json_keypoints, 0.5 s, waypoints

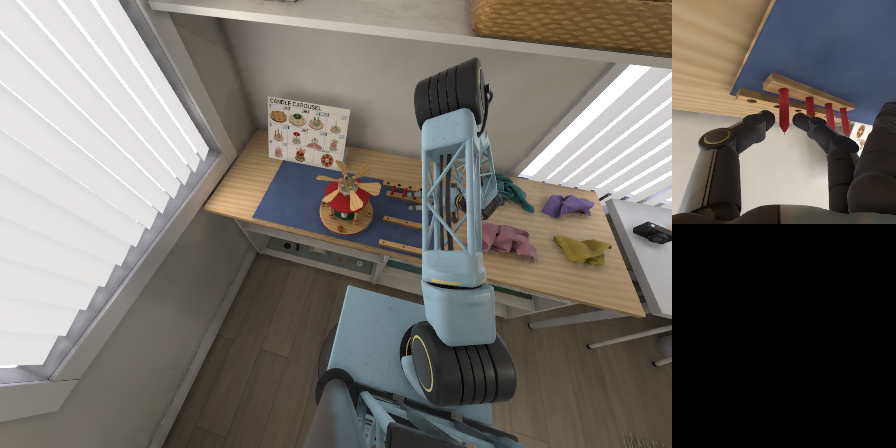R 736 -34 77, 59 42 -69, -54 84 5, 23, tips 0 -24 176, 30 123 158, 0 22 178, -30 124 157. Base. Camera 5 221 898, 49 13 -86, 26 -96 0
{"arm": {"points": [665.6, -83.8, 159.4, 748.0, -51.8, 75.4, 724.8, -15.4, 77.7], "thumb": [0.0, -24.5, 176.0], "index": [30.3, 123.4, 158.3], "middle": [0.0, 22.1, 178.4], "ring": [-30.3, 124.4, 156.7]}, "base": [0.0, 0.0, 0.000]}

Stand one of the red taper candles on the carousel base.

{"arm": {"points": [664.8, -81.8, 157.5, 745.1, -46.9, 73.5, 726.6, -17.9, 75.1], "thumb": [0.0, -19.5, 176.0], "index": [30.3, 124.4, 157.6], "middle": [0.0, 16.1, 178.4], "ring": [-30.3, 124.5, 156.7]}, "base": [-0.1, 0.0, 0.000]}
